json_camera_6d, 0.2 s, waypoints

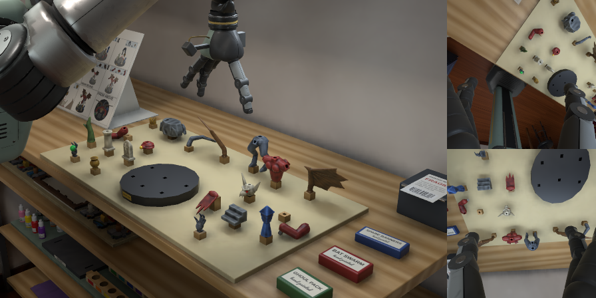R -1 -109 1272, 0 92 38, -66 -29 69, 126, tips 0 -76 145, 23 102 129, 0 74 147, -23 102 129. L -421 -273 1526, 21 92 34, 95 -11 -29, 126, tips 0 76 145, 23 -103 129, 0 -74 147, -23 -103 129. Base. Camera 638, 0 -92 -39
{"right": {"position": [-0.001, -0.109, 1.272], "rotation": [-0.748, 0.254, -0.613, -0.664, -0.288, 0.690], "gripper": 0.126, "thumb": [0.000, -0.076, 0.145], "index": [0.023, 0.102, 0.129], "middle": [0.000, 0.074, 0.147], "ring": [-0.023, 0.102, 0.129]}, "left": {"position": [-0.421, -0.273, 1.526], "rotation": [0.233, -0.382, 0.894, 0.949, -0.111, -0.295], "gripper": 0.126, "thumb": [0.000, 0.076, 0.145], "index": [0.023, -0.103, 0.129], "middle": [0.000, -0.074, 0.147], "ring": [-0.023, -0.103, 0.129]}, "base": [0.000, 0.000, 0.000]}

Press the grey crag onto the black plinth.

{"right": {"position": [-0.001, -0.109, 1.273], "rotation": [-0.748, 0.254, -0.613, -0.664, -0.289, 0.690], "gripper": 0.126, "thumb": [0.000, -0.075, 0.145], "index": [0.023, 0.102, 0.129], "middle": [0.000, 0.074, 0.147], "ring": [-0.023, 0.102, 0.129]}, "left": {"position": [-0.436, -0.271, 1.545], "rotation": [0.075, -0.339, 0.938, 0.958, -0.237, -0.163], "gripper": 0.126, "thumb": [0.000, 0.076, 0.145], "index": [0.023, -0.102, 0.129], "middle": [0.000, -0.074, 0.147], "ring": [-0.023, -0.102, 0.129]}, "base": [0.000, 0.000, 0.000]}
